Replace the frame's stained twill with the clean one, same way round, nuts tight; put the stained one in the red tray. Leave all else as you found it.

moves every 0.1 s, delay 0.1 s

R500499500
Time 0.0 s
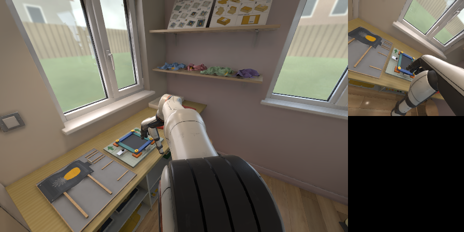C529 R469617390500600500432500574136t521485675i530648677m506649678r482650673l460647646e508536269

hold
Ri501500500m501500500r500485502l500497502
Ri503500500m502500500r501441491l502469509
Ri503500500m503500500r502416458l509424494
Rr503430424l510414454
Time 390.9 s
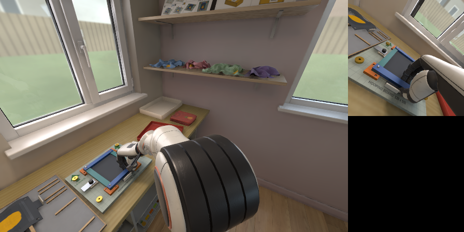C529 R437648375487599508415485550023t521544677i534588678m509588678r486557594l470556584e507535277

Rt502520493i499493497m500493496r500500496
Rt502519494i499491497m500492497r500500496l501501496
Rm499491497r500500496l501501496
Ri498491498r500500496
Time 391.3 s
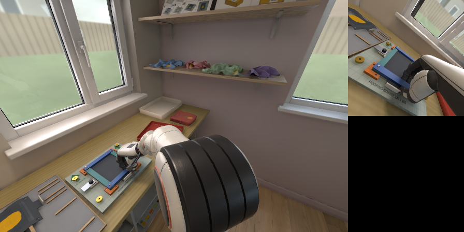C529 R437648375487599508415485550020t522548675i534589677m509589677r486557589l470556580e507535277

Rm499490497r500501496l501501497
Rm500491497r500501496l500501497
R500498500
R500493500t502518494i499491497r499501496l500501497
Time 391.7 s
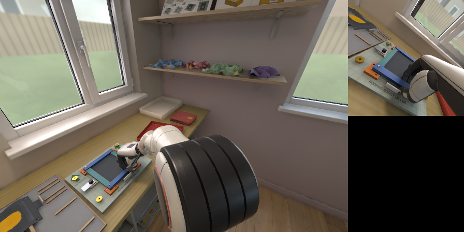C529 R437648375487599508415485550020t521547675i533588678m509588677r486558584l470558576e507535276

R501488500
R501485500r500501497l500501497
R500485500r500502498l500501498
R500490500
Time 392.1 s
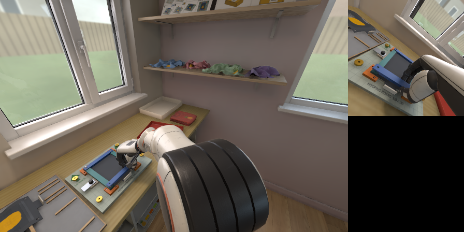C529 R437643375487599508415485550020t522547675i533588677m509588677r486559581l469559573e508535274

hold
Rr499502499
hold
R500497499
R498486498
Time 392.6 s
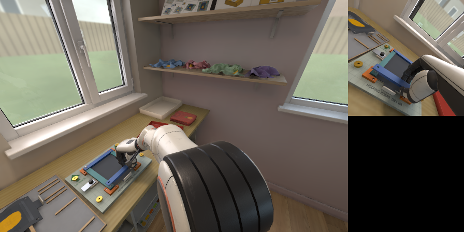C529 R437641375487599508415485550020t522547675i533588677m509588677r485561580l469559572e508535273

R494476493499500501500
R484480479498500501500
R474491465
R469498459
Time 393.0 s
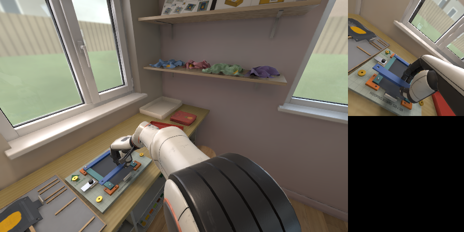C529 R432634369487599506415485551020t521547675i533588677m509588677r485561580l469559572e511536268

R469499458
R469499458499500501500
R468499457
R469499457
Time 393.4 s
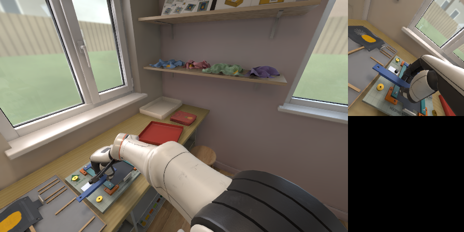C529 R418634351487599506415486551020t522547675i533588677m509588677r485561580l469559572e518537262

R471498457
R474498459
R477499460498500502500
R479499460
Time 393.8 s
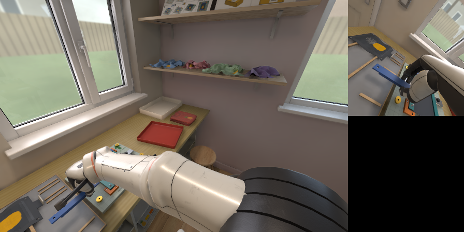C529 R406634333487599506415485551020t522547675i533588677m509588677r485561580l469559572e525538264

R480499459
R481500456
R483500452498500500500
R484500450
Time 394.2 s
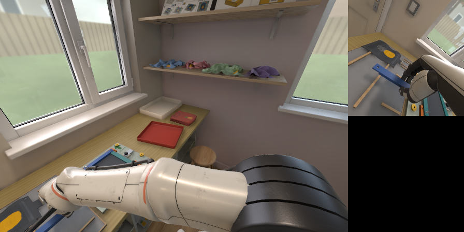C529 R397634314486599506415485551020t522547675i533588677m509588677r485561580l469559572e528538269

R485500449
R486501449498500501500
R487503451
R489509458
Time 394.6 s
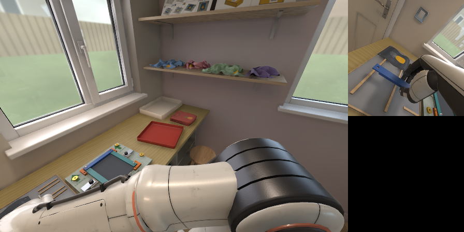C529 R389634289485599505416485552020t522547675i533588677m509588677r485561580l469559572e525537277

R494520474497499500500
R498529490
R501530499
R501524501498501501500
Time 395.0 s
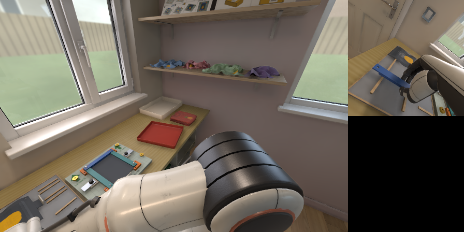C529 R387643282486599503415486551020t522547675i533588677m509588677r485561580l469559572e519536277

R502513501
hold
hold
hold
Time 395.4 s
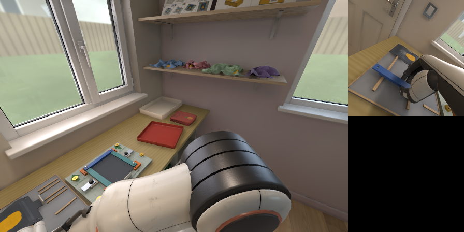C529 R388648282485599502416486552020t522547675i533588677m509588677r485561580l469559572e515536277

hold
hold
R501499501
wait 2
R501500501
R501501501
R500503502
R500504502
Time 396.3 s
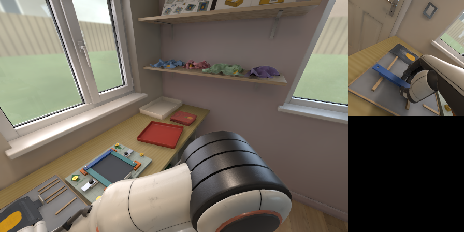C529 R388648282485599502416486552020t522547675i533588677m509588677r485561580l469559572e515536277

R500504502
R500504501
R500504501
R500504502
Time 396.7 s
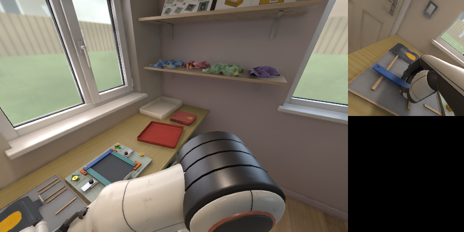C529 R387651283485599502416486552020t522547675i533588677m509588677r485561580l469559572e513535277

R500504502
R501503501
R501499500
hold
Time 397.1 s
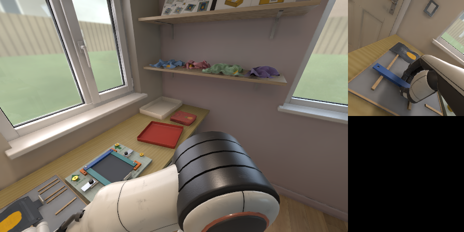C529 R387652283485599502416486552020t522547675i533588677m509588677r485561580l469559572e512535277

hold
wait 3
Rt501512496i500494498m499494497
Rt500504499i500498499m500498499
Rt500499500i500501500m500501500
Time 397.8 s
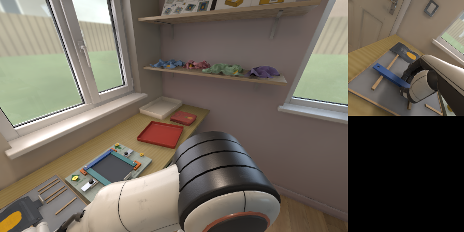C529 R387652283485599502416486552020t521547675i533588677m509588677r485561580l469559572e512535276

Rt500499500i499501500m500501500
Rt500498500i500502500m500502500
Rt500498500i500502500m500502500
Rt500497500i500503500m500503500
Rt500497500m500503500r500499502l500499502
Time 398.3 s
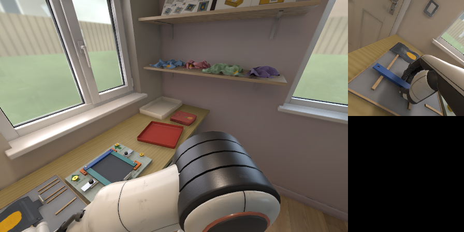C529 R387652283485599502416486552027t521543676i533591677m509591677r485561580l469559572e512535276

Rt500497500i500502500r501496505l501498505
Rt500497501m500502501r501495507l502496506
Ri501501501r500498508l501498507
Rt500498501r500500506
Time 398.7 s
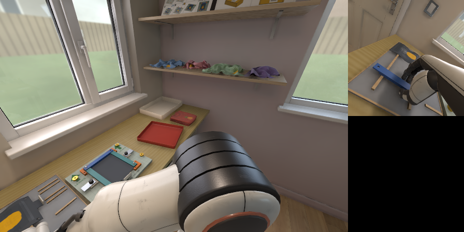C529 R387652283485599502416486552032t521540676i533593677m509594678r486557586l470556578e512535276

Rr500501505l500501504
Rr500500503l500500502
R501497501l501500502
R501483501500500499500t501498501l501499501
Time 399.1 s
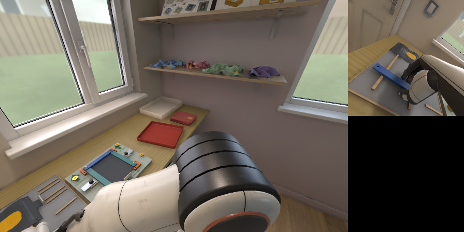C529 R387651283485599502416486552034t521539677i534594678m509594678r486557592l469556583e513535277

R500468502500500498500t500499500r500500501
R500459506500499497500i500501500l500500501
R500460515499499497500r500500501l500500501
R500474533499500498500
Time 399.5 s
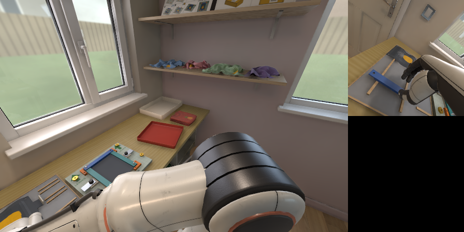C529 R387636286488599502415489552035t521538677i534595678m509594678r486557593l470556584e520536277

R500491549500500498500
R500499556
R500500557500500499500
R501499557
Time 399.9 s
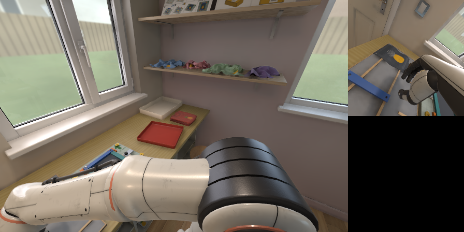C529 R387634308491600500415492552035t521538677i534595678m509594678r486557593l470556584e517536274

R501499557
R501499556502500499500
R502500556
R502500557501501499500
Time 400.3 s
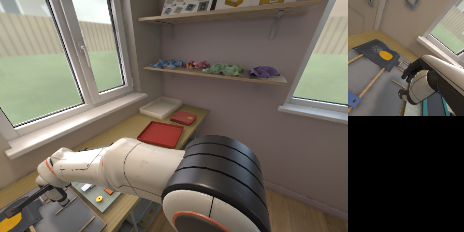C529 R387634332493600500414494551035t521538677i534595678m509594678r486557593l470556584e508535275

R502500557501501499500
R501501556
R501500555501500499500
R502500555
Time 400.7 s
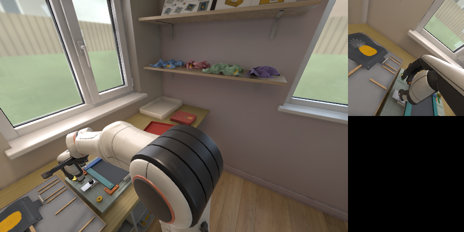C529 R387634357494600499414495551035t521538677i534595678m509594678r486557593l470556584e498536284

R502500555501500499500
R501500555
R501501555502501499500
R501504552501501499500
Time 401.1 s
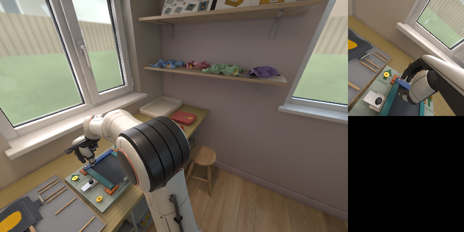C529 R388634378496600499414497551035t521538677i534595678m509594678r486557593l470556584e490539293

R501508544501500498500
R501517526501500497500
R500521508501500497500
R500514500
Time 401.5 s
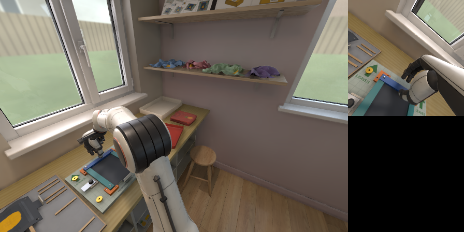C529 R388641393501600499414501551035t521538677i534595678m509594678r486557593l470556584e482545306

hold
hold
hold
hold
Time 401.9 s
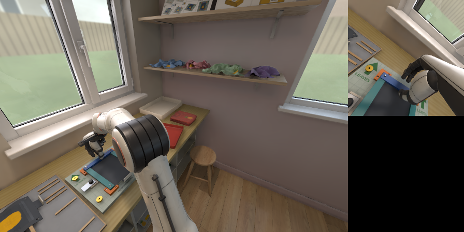C529 R388642393501600500414501551035t521538677i534595678m509594678r486557593l470556584e482545306

hold
R501499498
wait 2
R501500499
R502506499
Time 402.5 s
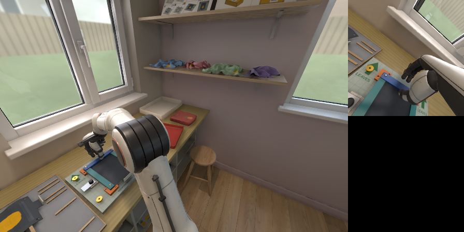C529 R388642393501600500414501551035t521538677i534595678m509594678r486557593l470556584e482545306

R502511499500499499500
R502513499
R501510499
R501505499
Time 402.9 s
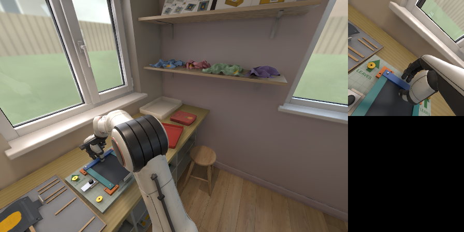C529 R388647393502600500414502550036t521538677i534595678m509594678r486557593l470556584e481545307

hold
hold
R501500499t500506500i500493500m500494500
R502500499t500511500i500489500m500489500
Rt501506499i499496499m500497499
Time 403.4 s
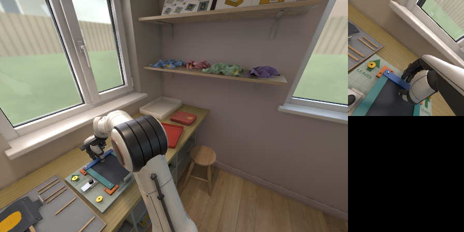C529 R389647393502600500414502550027t521542677i534590679m509590679r486557593l470556584e481545307

Rt501512496i499495497m500496497r500501496l500501497
R501500499t502518494i498493497m499494496r500500496l501501496
R501498499t502518494i499491497m499492496r500500496
R501493500i499490497m500491497r500500496l501501497
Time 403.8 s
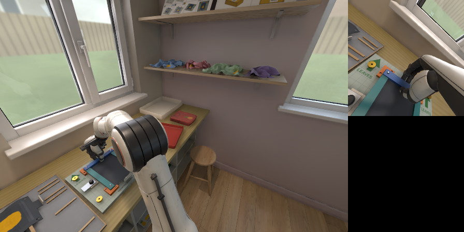C529 R389647393502600500413502550020t521547675i533589677m509588677r486557590l470556581e481545307

R501488500t502516495m500491497r500500496l501501497
R501485500i498490497r500501496l500501497
R500485500r500501496l500501497
R500490500
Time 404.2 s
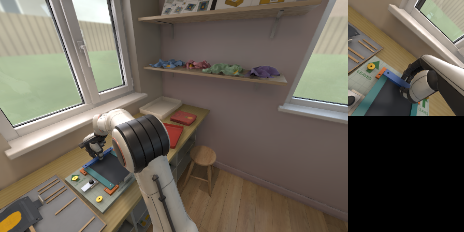C529 R389643393502600500414501550020t521547675i534588677m509588677r486558585l470558577e482545306

Rt501517495r499501496l500501497
R501499499
Rr499501497l500501497
R501497499
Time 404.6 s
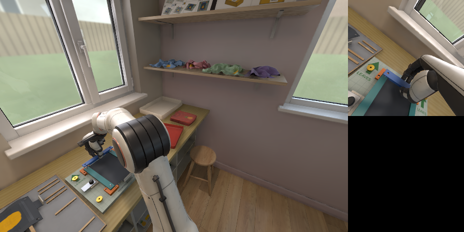C529 R389641393502600500413501550020t521547675i533588677m509588677r486559581l469559574e482544306

R500486496499501501500r500502498
R499476489
R495480471499500500500
R491492454499500500500
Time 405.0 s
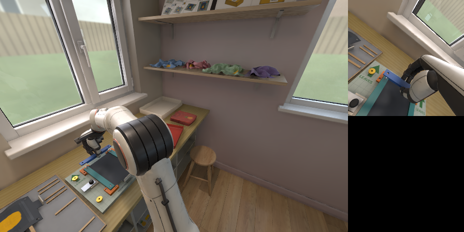C529 R387634386501600499414501551020t521547675i533588677m509588677r486560579l469560572e485542301

R489498447
R490498447499500500500
R490499446
R490499446
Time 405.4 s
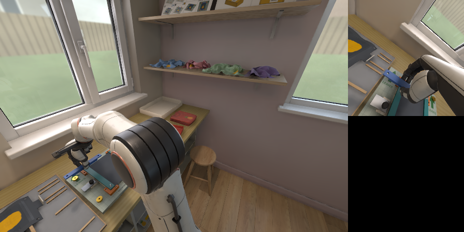C529 R383634366501600498414501551020t521547675i533588677m509588677r486560579l469560572e488539293

R490499447
R490499446
R490499446498500501500
R489498446
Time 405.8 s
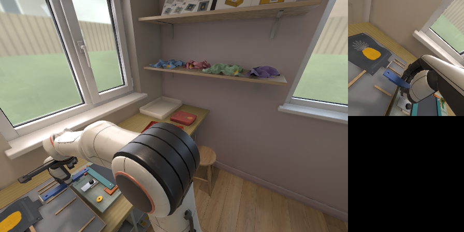C529 R378634343500600498414501551020t521547675i533588677m509588677r486560579l469560572e494537284

R490499447
R490499447
R490499447
R490499447498500500500
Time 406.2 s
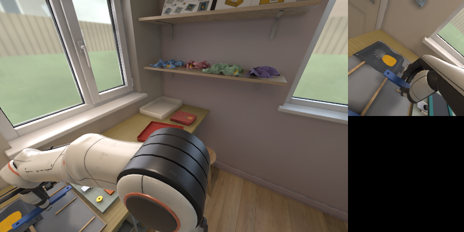C529 R373634319500600498414501552020t521547675i533588677m509588677r486560579l469560572e497536280

R490499447
R490500447
R490502448
R491506452498500501500
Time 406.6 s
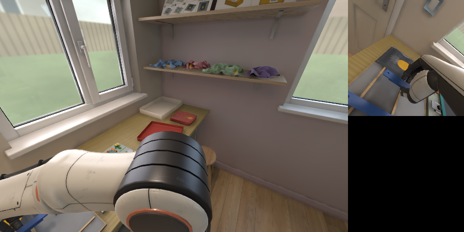C529 R368634293500600497415501552020t521547675i533588677m509588677r486560579l469560572e496536277

R495517469
R499528488
R500531498497500500500
R501526500497500501500
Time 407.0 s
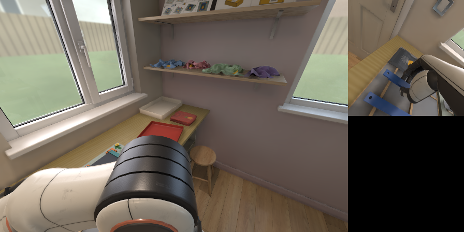C529 R366645284499600495415502552020t521547675i533588677m509588677r486560579l469560572e491537276

R501514501
R502504501
hold
hold
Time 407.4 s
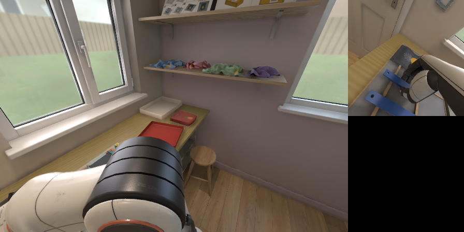C529 R366649284498600494415502552020t521547675i533588677m509588677r486560579l469560572e490537276

hold
Rt501517495i499492498
R500498501
R500498502
hold
